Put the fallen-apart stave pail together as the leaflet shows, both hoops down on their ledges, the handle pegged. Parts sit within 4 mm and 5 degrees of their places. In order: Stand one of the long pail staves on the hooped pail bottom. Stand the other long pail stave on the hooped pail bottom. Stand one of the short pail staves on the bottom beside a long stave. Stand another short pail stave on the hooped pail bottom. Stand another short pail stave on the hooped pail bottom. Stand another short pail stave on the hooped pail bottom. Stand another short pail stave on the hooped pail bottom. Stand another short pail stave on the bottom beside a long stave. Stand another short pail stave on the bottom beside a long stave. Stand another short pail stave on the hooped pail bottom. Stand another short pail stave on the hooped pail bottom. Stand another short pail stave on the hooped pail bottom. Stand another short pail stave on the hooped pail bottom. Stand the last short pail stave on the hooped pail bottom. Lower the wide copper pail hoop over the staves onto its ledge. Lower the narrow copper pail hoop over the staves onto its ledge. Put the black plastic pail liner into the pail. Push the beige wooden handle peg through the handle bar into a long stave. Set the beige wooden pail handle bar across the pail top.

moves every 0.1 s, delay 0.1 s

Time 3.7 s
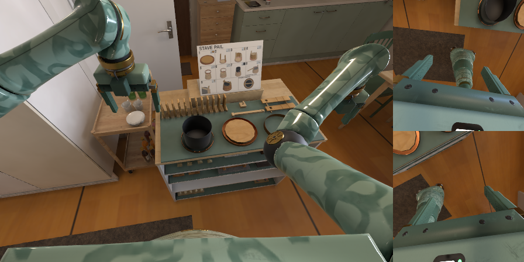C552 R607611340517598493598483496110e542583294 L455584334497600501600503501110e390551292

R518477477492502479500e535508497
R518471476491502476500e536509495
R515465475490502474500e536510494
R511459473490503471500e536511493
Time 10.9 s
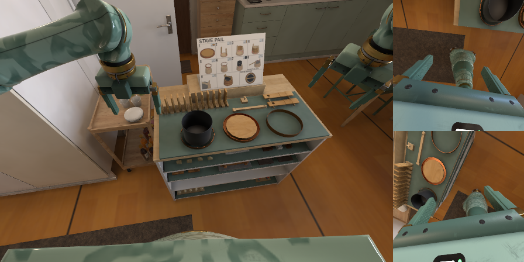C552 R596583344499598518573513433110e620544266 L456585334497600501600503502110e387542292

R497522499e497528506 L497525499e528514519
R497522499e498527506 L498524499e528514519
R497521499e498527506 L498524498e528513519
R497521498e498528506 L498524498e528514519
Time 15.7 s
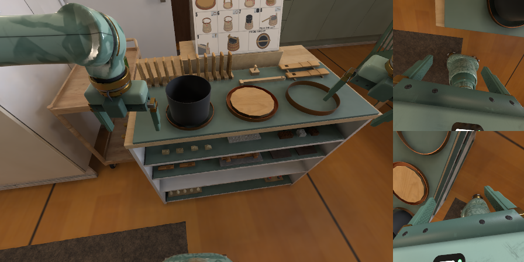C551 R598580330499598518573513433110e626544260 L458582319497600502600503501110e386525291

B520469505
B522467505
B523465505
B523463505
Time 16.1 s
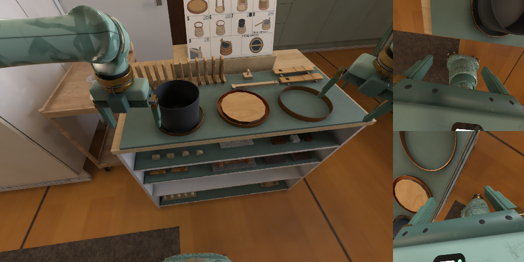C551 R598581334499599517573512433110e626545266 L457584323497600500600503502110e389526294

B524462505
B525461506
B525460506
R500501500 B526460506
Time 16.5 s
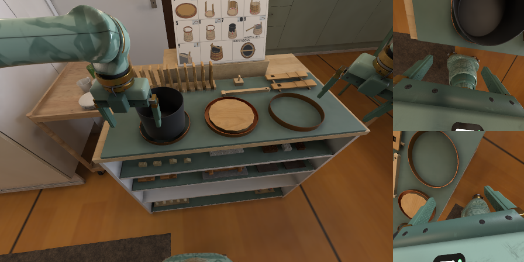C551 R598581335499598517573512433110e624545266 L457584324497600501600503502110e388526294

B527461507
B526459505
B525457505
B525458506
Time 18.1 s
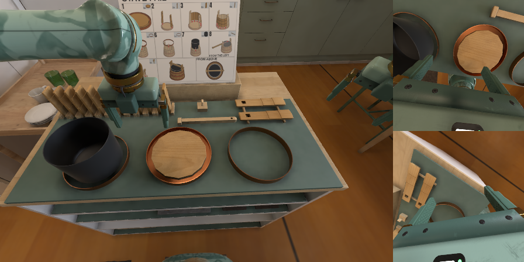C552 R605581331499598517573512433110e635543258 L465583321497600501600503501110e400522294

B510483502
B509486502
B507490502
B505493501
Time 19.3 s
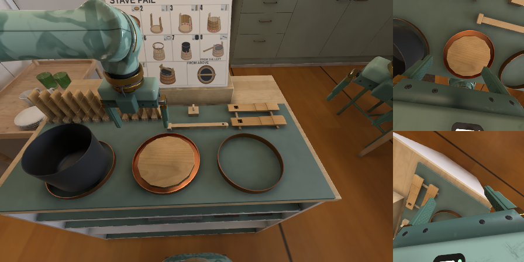C552 R605581331499598517573512433110e634543257 L465583321497600501600503501110e399522293

R507500485499483500500 L506489502500492494460
R512499473499471500500 L519492508500485490465
R516499467500462500500 L532501514499479486500
R514500471500466500500 L545510520496473482500
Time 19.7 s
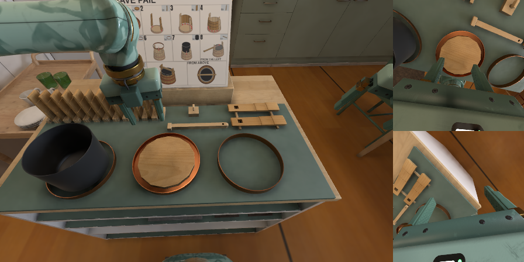C552 R608581325496599516587512452110e636541250 L468580322506600501599494513062e399522293

R510500480500476501500 L553515525494469478500
R505500490500488501500 L557519527492467476500
R502499496500496500500 L557519527489467475500
L557519526486469475500
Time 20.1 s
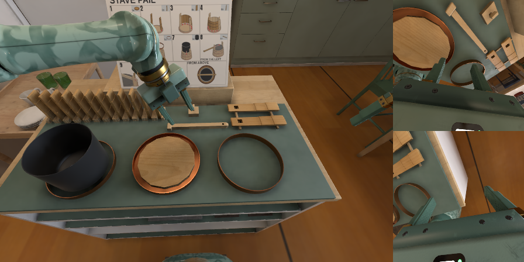C552 R612581316489598514598513487110e638537239 L492587333537593501575469559057e406531298

L556519526484470475500
L556519526482471475500
L554519525479473475500
L552521524477475476500
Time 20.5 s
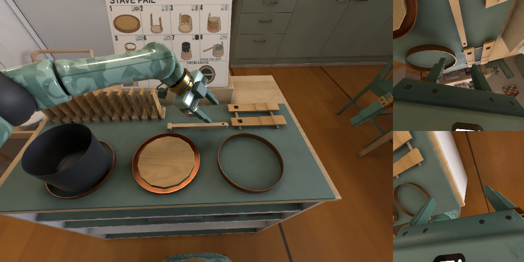C552 R612580316490598514598512487110e638537239 L516595344566575501531471591057e418546303

L548522522477478477500
L535521514482484482500
L521519507487489487500
L509511502493494493500
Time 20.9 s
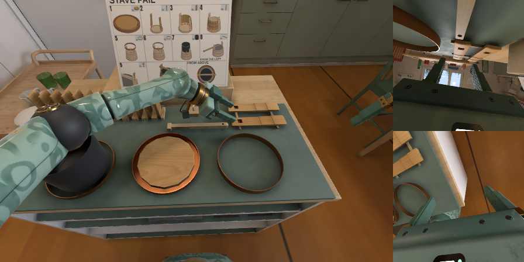C552 R612581316490598514598512487110e637537239 L533604352584554502500496600057e433563302

hold
hold
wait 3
R501500500 L500498501
R502500500 L501498501
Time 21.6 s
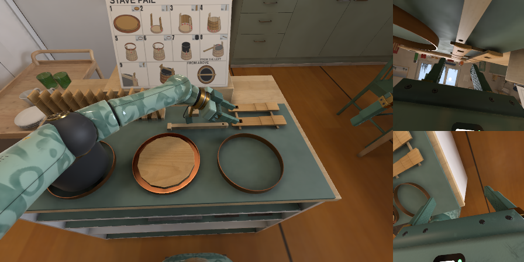C552 R612581316490598514598512487110e638537239 L535606352586550503497500600057e436567300

hold
hold
hold
L502507499
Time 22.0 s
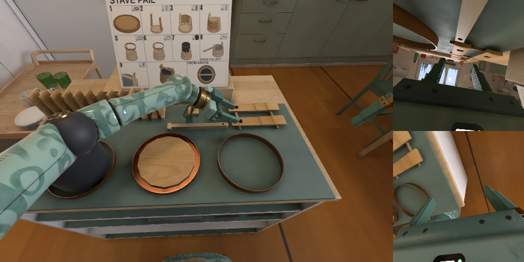C552 R613581316490598514598512487110e638537239 L535605353586550503497500600057e436567301

L505515500501500499500
L507519500
L506518500
L505514499
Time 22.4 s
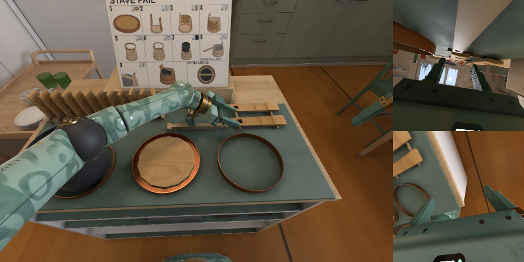C552 R613581316490598514598512487110e638537239 L537610353587550503497500600057e440570299

L503509500
L502505500
L501503500
hold
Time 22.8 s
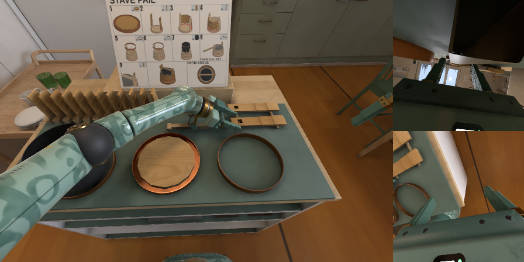C552 R613581316490598514598512487110e638537239 L538615353587549503497500600057e443573298

hold
L500499499500500500460
L500499500500500500460
L500499500500500500460
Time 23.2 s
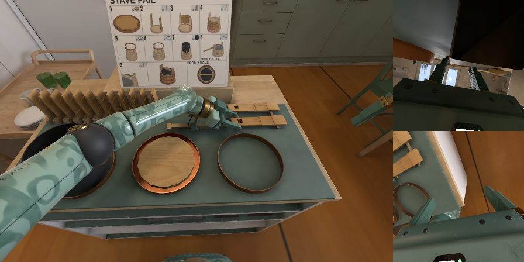C552 R613581316490598514598512487110e638537239 L538615353587549503497500600039e443573298

L500499500500500500490
L500499499500500500490
L499500499500500500490
hold
hold
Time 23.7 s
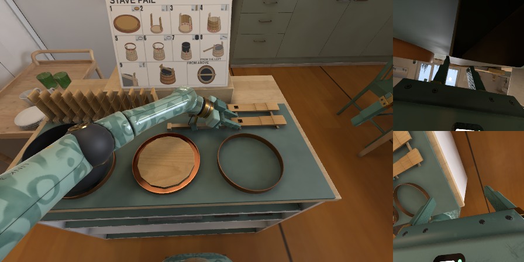C552 R613581316490598514598512487110e638537239 L538615353587550503497500600039e443573298

L500499500
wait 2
L500496499
L500491499
L500484500
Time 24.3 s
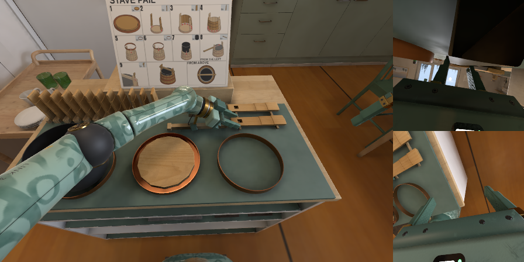C552 R613581316490598514598512487110e638537239 L538615353587550503497500600039e443573298

L499477500
L499466500
L500460499
L500471499
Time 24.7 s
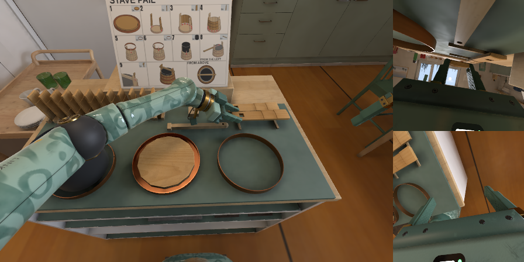C552 R613581316490598514598512487110e638537239 L538605353587550503496500600039e440568300

Le498491503
hold
hold
B500501500
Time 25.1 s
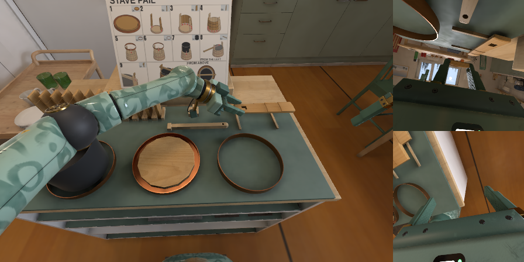C552 R613581316490598514598512487110e638537239 L538598353587550503497500600039e438563302

B500509500
B500524501
B501539501
L495498500 B501547501
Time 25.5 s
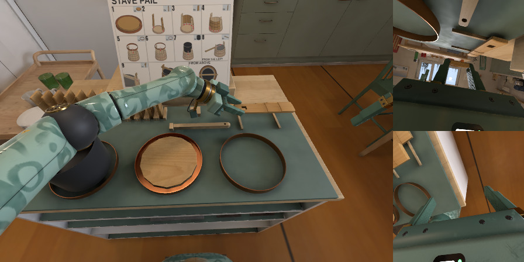C552 R612581317489598514598513487110e636537239 L538599353586550503497500600039e436563302

B501548501
B500541501
B500526500
hold
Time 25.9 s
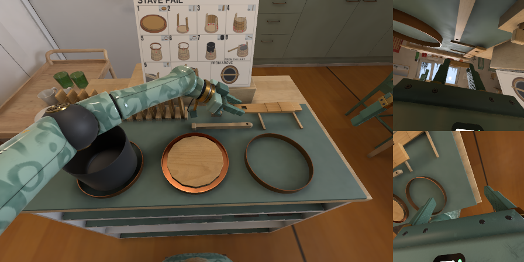C552 R613581316490598514598512487110e638537239 L539598353587550503497500600039e438563302

hold
hold
hold
hold
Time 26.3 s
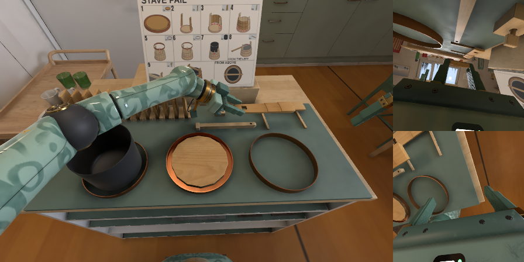C552 R613581316489598514598512487110e637537239 L538599353587550503497500600039e437563302

hold
hold
R496502505499504499460 L500493500506503501500
R492505512499509499460 L498485499513508503500
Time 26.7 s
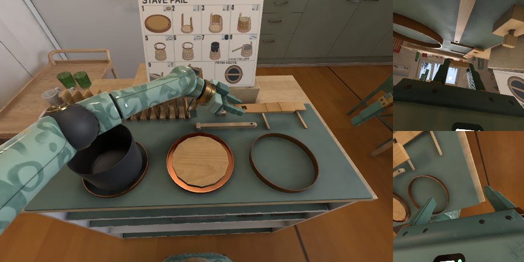C552 R613581316490598514598512487110e637537239 L538599353587550503497500600039e438563302

R488508519498513499469 L496474498523514506500
R486510522498516498500 L493466495531520508500
R484511524498518497500 L486464489535524509500
R484511525498519497500 L477468484535527509500
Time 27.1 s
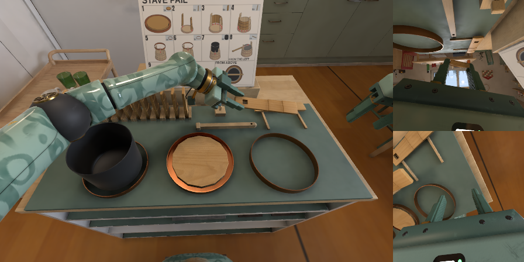C552 R608584323494599512595510470059e636542249 L537589352583556503516470594039e435557304

R483512527498520497500 L471474480535528509500
R482513529499521496500 L468478477534529509500
R482513529499521496500 L467480476533530509500
R482512529500522496500 L466482475532531509500
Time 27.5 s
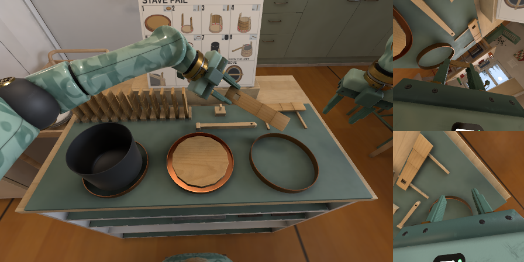C552 R603589333500600510584505447059e630548264 L527579346577564503549437560039e423550303

R482512529500522496500 L466484475532532509500e470487492
R481513528501521496500 L465485474531533510500e472487491
R482513528501521496500 L465485474529534510500
R482512529502521496500 L465485474528535509500
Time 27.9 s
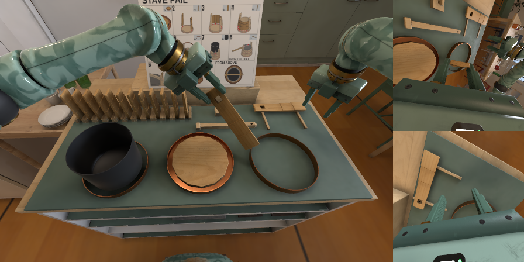C552 R595595346509599507564499423059e620551279 L513572336569572503572431499039e410545300

R482512529502521495500 L465486474527536509500
R482512528502520495500 L464487474526537509500
R483512527503520496500 L464487474525538509500
R484512525503519496500 L465488474524538509500
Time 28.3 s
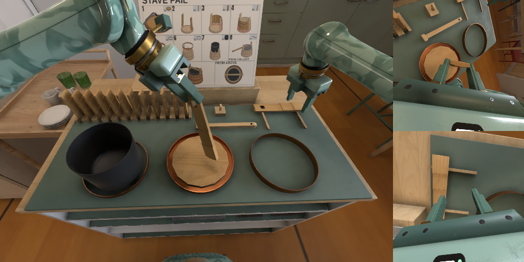C552 R586601360518598503534497406059e607552292 L496565324559581502560458432039e400542295

R487509522503516496500 L468493476521535509500
R490507518503512496500 L473500479518531508500
R492506514502510497500 L483508486513525506500
R493505511502508498500 L492513493509519504500
